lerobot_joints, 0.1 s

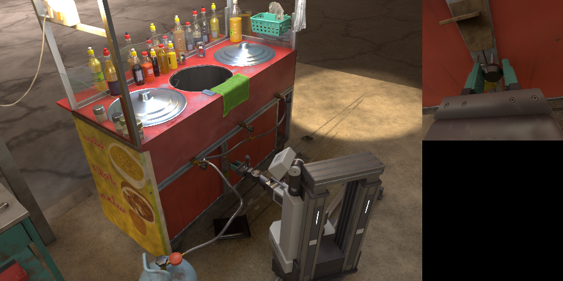R joints -25 14 14 90 -10 -90, 586 291 286, 81 58 0, 58 -81 0, 37. Torso joints 16. Base. Camera -1039 706 1680, 81 -14 -58, -21 -97 -7
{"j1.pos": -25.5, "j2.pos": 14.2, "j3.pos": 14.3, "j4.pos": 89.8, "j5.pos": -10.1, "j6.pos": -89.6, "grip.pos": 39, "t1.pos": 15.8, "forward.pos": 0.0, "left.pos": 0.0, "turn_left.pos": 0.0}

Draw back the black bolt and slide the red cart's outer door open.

{"j1.pos": -33.2, "j2.pos": 10.0, "j3.pos": 10.0, "j4.pos": 89.2, "j5.pos": -3.7, "j6.pos": -89.1, "grip.pos": 29, "t1.pos": 15.8, "forward.pos": 0.0, "left.pos": 0.0, "turn_left.pos": 0.0}
